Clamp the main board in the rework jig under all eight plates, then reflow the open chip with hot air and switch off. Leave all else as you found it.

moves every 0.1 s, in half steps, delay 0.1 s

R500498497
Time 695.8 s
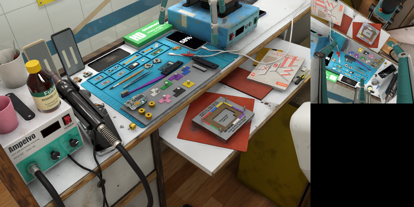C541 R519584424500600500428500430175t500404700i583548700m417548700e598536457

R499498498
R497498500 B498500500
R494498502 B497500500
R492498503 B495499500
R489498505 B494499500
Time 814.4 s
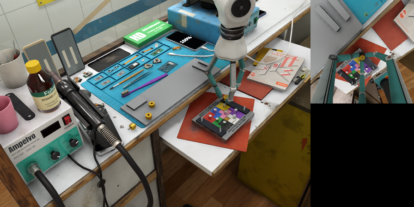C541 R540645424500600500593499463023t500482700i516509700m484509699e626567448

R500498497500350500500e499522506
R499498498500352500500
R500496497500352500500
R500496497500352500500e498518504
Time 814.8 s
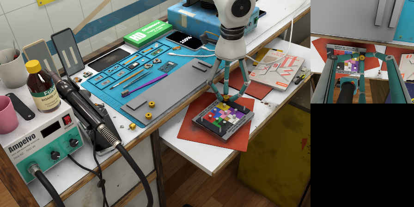C541 R540645424500600500589500546023t500482700i516509700m484509699e626570449

R499498498500352500500
R500498497500352500500
R500498497500352500500e498520504
R500498497500352500500
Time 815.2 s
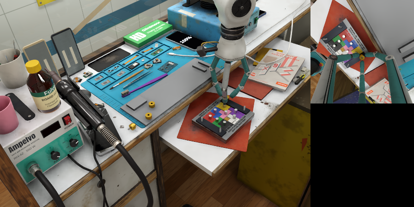C541 R540645424500600500524500597023t500482700i516509700m484509699e625573450

R500496497500352500500
R500498497500350500500e500516503
R500500497499350498500
R499500498500352500500
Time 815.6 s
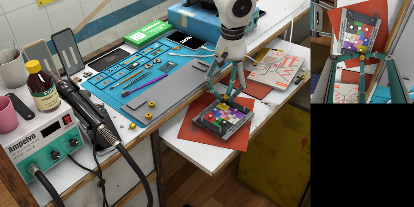C541 R540645424500600500442500582023t500482700i516509700m484509699e625575450

R499502498500352500500e497518502
R499504498500378500500
R500502497502422499500
hold
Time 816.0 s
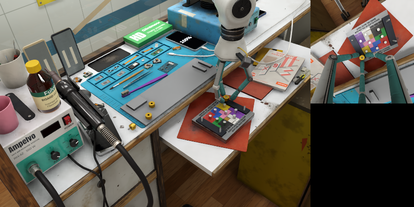C541 R540645424500600500402500518023t500482700i516509700m484509699e625578451

hold
hold
hold
R500498497500522500500t500504500i497498500m502499500
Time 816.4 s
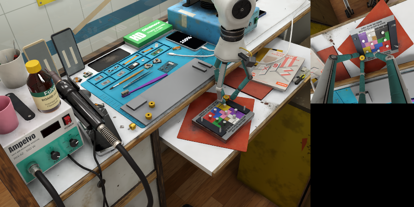C541 R540646424500600501400500508023t500482700i516509700m484509699e625578451

R500498497500546500500t500505500i495497500m504498500
R500498497500586500500i496498500m504498500e506496501
R502496499500616500500t500505498i495497498m505497498
R500496497500638500500t500509497i490495496m509495497
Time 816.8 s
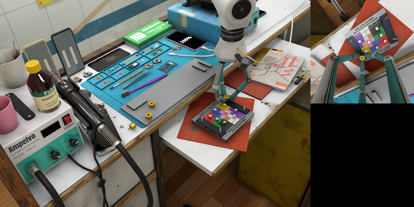C541 R541646424501600500408500538016t500486700i512507700m488507699e625578450

R499496498500646500500t500508497m508495497e504490499
R499496498501650502500t500505498i492498497m504497498
R499496498501650502500t500505498m504496498
R500496497500650500500t500507498i491498497m506495498e503488498
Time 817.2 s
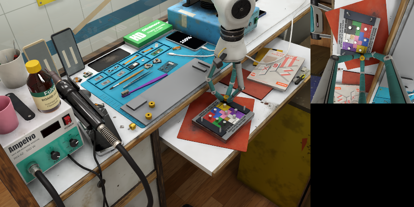C541 R540646424500600500466500594013t500487699i512505699m489507699e625575450

R502496499500650500500t500510496i487496495m511492495
R502496499500650500500i486495495m512492495
R502496499502650499500t500510497i485495495m512491495e500488497
R502496499502650499500t500510497
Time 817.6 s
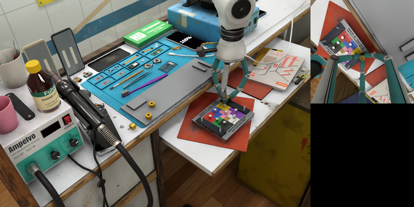C541 R540646424500600499549500587012t500488698i511505699m489507699e626573450

R500496497502650499500i486496495
R500496497502650499500e502482496
R500496497501650502500
R500496497503650500500
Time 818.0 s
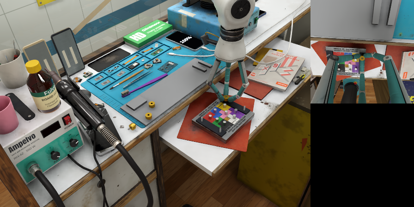C541 R540646424501600500598499520012t500488699i511505699m489506699e626571449

R500496497500650500500
R500496497500650500500e499484496
R500496497500652500500
R500496497502650499500t500507498i488498496m510492496
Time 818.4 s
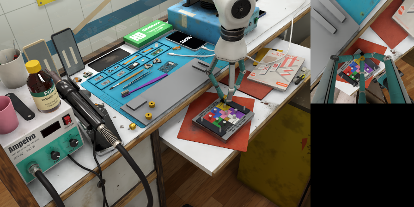C541 R541646424500600500579500439012t500488699i511505699m488507699e626568448

R499496496502650499500t500508497i487497495m511491495e495482493
R499496496500650500500t500509497i486497495m512491495
R499496496500650500500t500508497i487497495m510492495e500478493
R500496497500650500500t500507498i488498496m509493496
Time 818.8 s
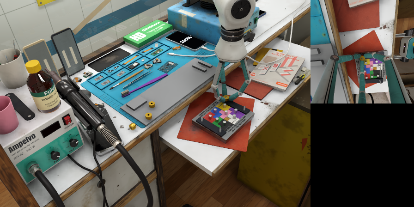C541 R541646424500600500505500400012t500488699i511506699m488506699e626564447

R499496498500650500500t500508497i487497495m511492495
R499496498502652499500t500510497i485496495m513491495
R498496497502644499500e499478491
R498496497502602499500t500509497
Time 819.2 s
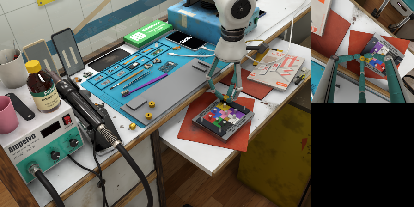C541 R541646424501600500427500431012t500488699i511506699m488506699e626560446

R499494498501556502500
R499496498
hold
hold
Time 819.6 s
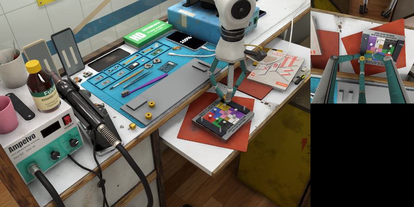C541 R541646424500600500408500460012t500488699i510506699m488506699e626557445

hold
R499494498500478500500t500505499i493498498m506496498
R499492498500452500500t500501500i500500501m500500501
R499490498500414500500t500499500i501500500m499501500
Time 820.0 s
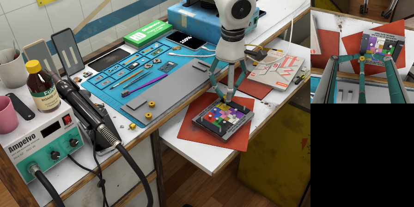C541 R541646424500600500410500456013t500487699i511506699m488506699e626557445

R499490498500382500500t500499499i501501499m499501499
R500494497500362500500t500499499i501501499m498501499e500526510
R500496497500354500500t500498500i502501500m498501500
R500498497500350500500t500498500m499501500
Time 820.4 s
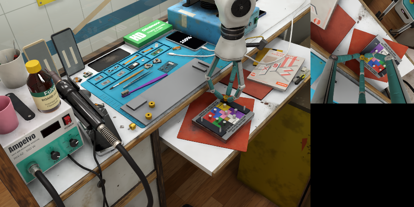C541 R540645424500600500456500410018t500485699i513508699m486507699e626561446

R502496499500350500500i501500500e499526508
R502496499500350500500t500499500i502501500m500501500
R500496497500350500500t500499501m499501501
R500500497500350500500t500499501e497524507
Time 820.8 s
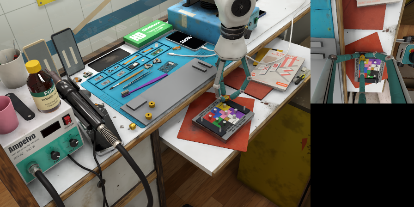C541 R541644424500600499539499408021t500483699i515508699m485508699e626564447

R499498498500350500500t500499500
R500498497500350500500
R500496497500350500500e500524507
R500500497500350500500
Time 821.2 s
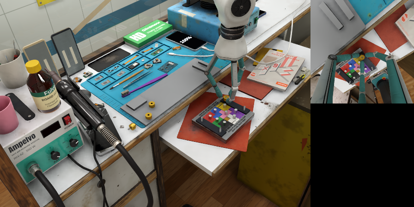C541 R541644424501600500595499470024t500482699i516509699m484509700e626568448

R500498497500350500500e501516504
R500496497498350501500
R499496498498350501500
R499498498498350501500
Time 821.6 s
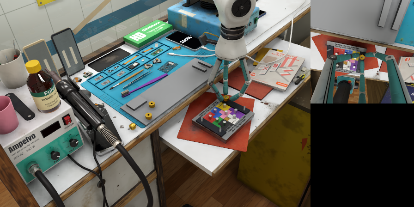C541 R541644424501600500585500553024t500482699i516509699m484509700e626570449

R499498498500350500500e498518504
R500498497500350500500
R500496497500350500500
R500498497500350500500e501520504
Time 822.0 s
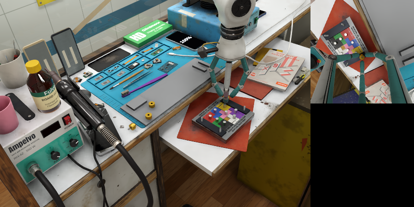C541 R540644424500600500515500599024t500482699i516509699m484509700e625573450

R500498497500350500500
R500498497500350500500e500514503
R500498497500350500500
R500502497500350500500
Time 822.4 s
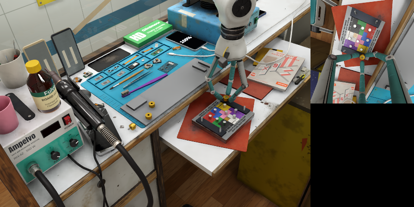C541 R541645424500600500435500576024t500482699i516509699m484509700e625576450

R500504497500356500500e500518503
R500504497500396500500
hold
hold
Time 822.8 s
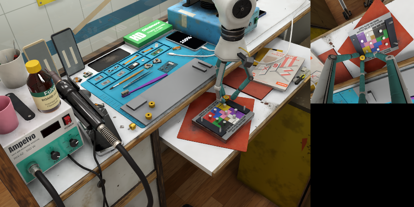C541 R541645424500600500401500513024t500482699i516509699m484509700e625578451

hold
hold
hold
R500498497500520500500t500504500i496498500m504498500
R499498498500546500500
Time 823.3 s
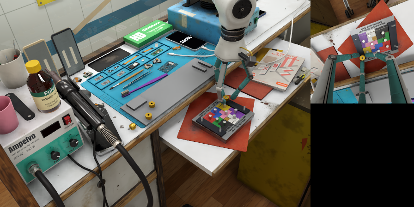C541 R541646424500600500400500508024t500482699i516509699m484509700e625578451

R499496498500586500500t500504500m504498500
R499496498500618500500t500503499i496497498m505497498e502492499
R500496497500638500500t500507497i490494496m510494496
R500498497502646499500t500511496i485492494m514491494
